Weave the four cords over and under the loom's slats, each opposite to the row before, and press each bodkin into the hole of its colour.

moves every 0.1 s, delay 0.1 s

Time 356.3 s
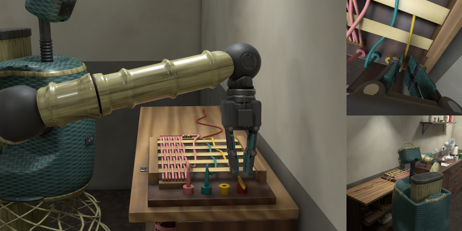C515 R540595482501597475600500504018e424558467

R500505495472500499500e506470514
R500503496477500500500e506471515
R500503496483500500500e506480512
R500502498489500500500
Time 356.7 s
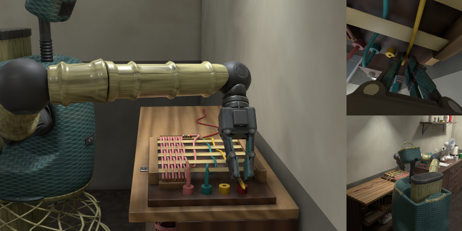C515 R540598480503577437600500504018e426545473

hold
hold
hold
hold
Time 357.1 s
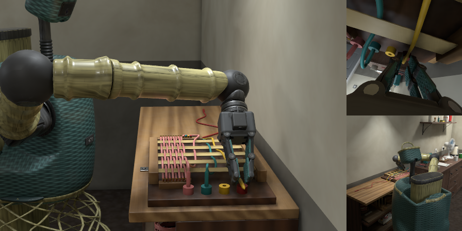C515 R540598479503571430600500504018e428543475

hold
R500499501500500500482
hold
hold
R500500500
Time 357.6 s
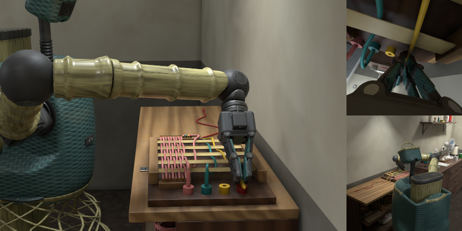C515 R540598479503571430600500504008e428543475

R499498499503500500500
R498494498509500500500
R498490496516500500500
R497487496524500501500e486510490
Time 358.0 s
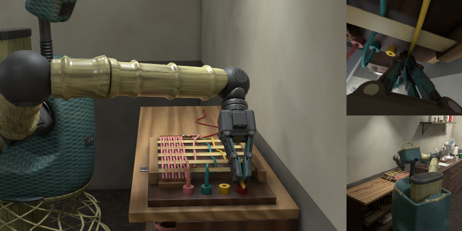C515 R540597479503575434600500504008e426543474

R496488497529500501500e486514488
R495490497531500500500e487515488
R494491498532500500500e488516489
R492494498533500501500e491518490
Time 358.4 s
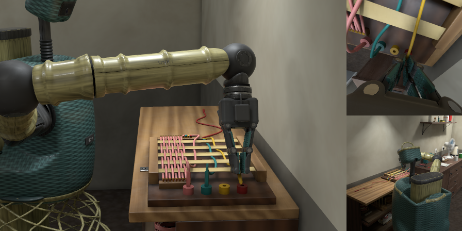C515 R538592477501595470600500504008e420548469

R491496499533499501500e492521490
R489499500534499501500e493524489
R489501501534500501500e494524490
R490504502534500501500e496527490
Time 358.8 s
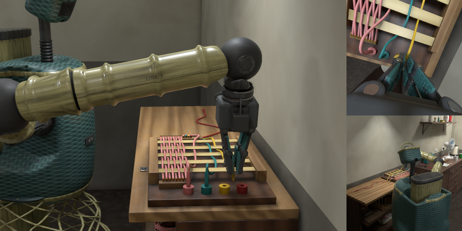C515 R534591477499598519600500505008e416557465

R491506502531499501500
R494507502526499501500
R497506503520500501500
R498504502513500501500
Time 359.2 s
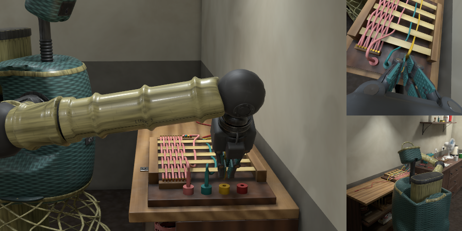C515 R530593477497579561600499505008e415568461

R498502501507500501500
hold
hold
R500500501500500500500
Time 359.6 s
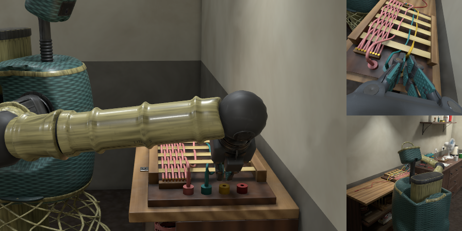C515 R530594478496570571600500505008e415571461

hold
hold
hold
R501498496
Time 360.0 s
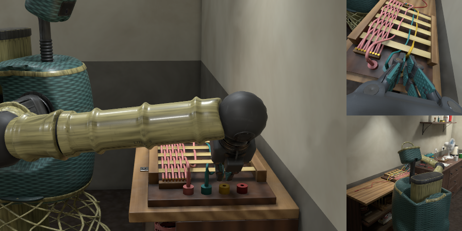C515 R530594478496570571600500505008e415571461

R502498492
R502500490
R501501490
R500502492
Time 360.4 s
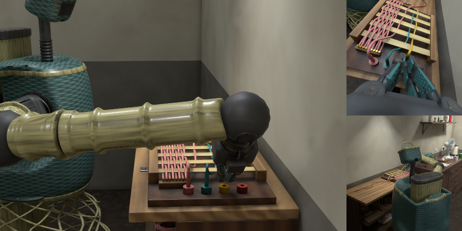C515 R531594474496570571600500505008e417571461

R500503495
R500505498
R500507500
R500505501
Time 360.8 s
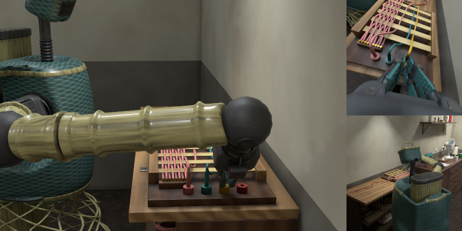C515 R531596472496570571600500505008e417571461

hold
hold
hold
R500503501
R500506501
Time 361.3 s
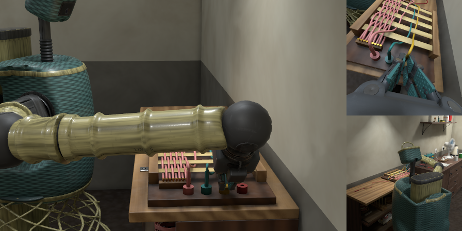C515 R530597472496570571600500505008e417572461

R500507501
R500507501
R501503501
R501498501
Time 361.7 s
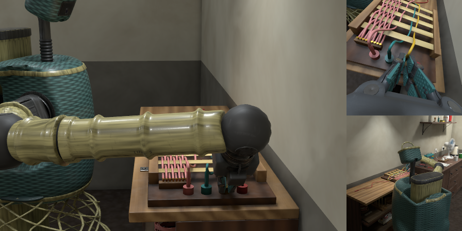C515 R530599472496570571600500505008e417572461

R500497501
hold
hold
R500497501500500499510
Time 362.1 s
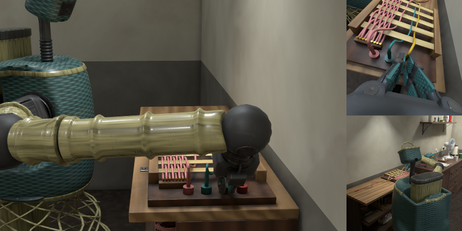C515 R530599472496571571600501505008e417572461

hold
hold
hold
R500497500495500500500
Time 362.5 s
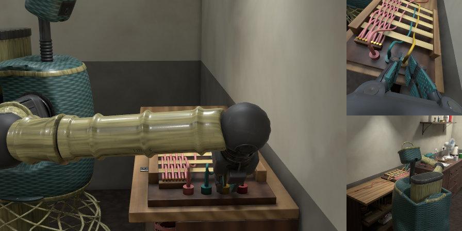C515 R530598472497571571600500505018e417572461

R500492500485500500500e498489502
R500487502478500499500e495482503
R500487502475500499500e495480503
R500488501474500499500
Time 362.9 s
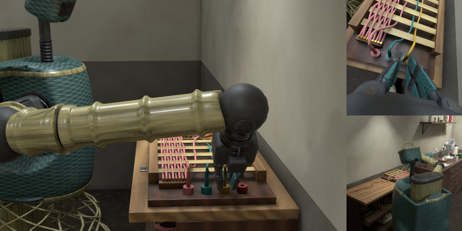C515 R530596471497583556600500505018e415567461

R500492502474500499500
R500492504473500499500
R500492505473500500500
R500493504479500500500
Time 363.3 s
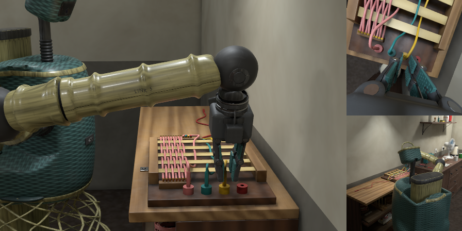C515 R530592472499598519600500505018e413558463

R500497502490500499500
hold
hold
hold
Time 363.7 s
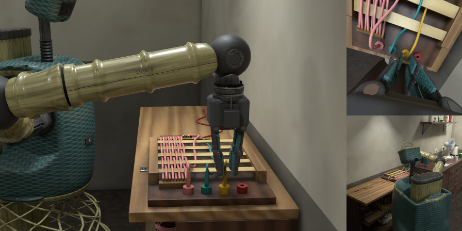C515 R530590473500600500600500505018e412554464

R500499501
R500500500500500500482
hold
hold
